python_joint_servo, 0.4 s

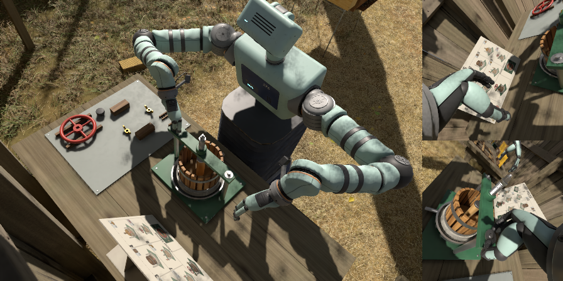R joints 85 61 -42 118 113 -86 37, 494 -69 199, 1 2 -100, 45 89 2, 14, tips 14 20 91, 14 56 92, 5 37 55. L joints 95 99 -58 108 124 -77 34, 543 315 259, 0 0 -100, -91 42 0, 66, tips 13 0 105, 17 -79 106, 4 -79 105. Torso joints 124. Base. Camera 871 415 1042, -43 -36 -83, -73 68 8
right.servo_j([1.492, 1.056, -0.739, 2.053, 1.973, -1.500, 0.646])
right.gripper.move(0.014)
right.move_thumb(0.014, 0.020, 0.091)
right.move_index(0.014, 0.056, 0.092)
right.move_middle(0.005, 0.037, 0.055)
left.servo_j([1.660, 1.727, -1.006, 1.894, 2.161, -1.342, 0.590])
left.gripper.move(0.066)
left.move_thumb(0.013, 0.000, 0.105)
left.move_index(0.017, -0.079, 0.106)
left.move_middle(0.004, -0.079, 0.105)
torso.move(0.124)
base.move(0.000, 0.000, 0.000)

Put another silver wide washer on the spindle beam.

right.servo_j([1.483, 1.052, -0.742, 2.056, 1.960, -1.494, 0.645])
right.gripper.move(0.010)
right.move_thumb(0.014, 0.021, 0.090)
right.move_index(0.015, 0.052, 0.090)
left.move_index(0.018, -0.079, 0.105)
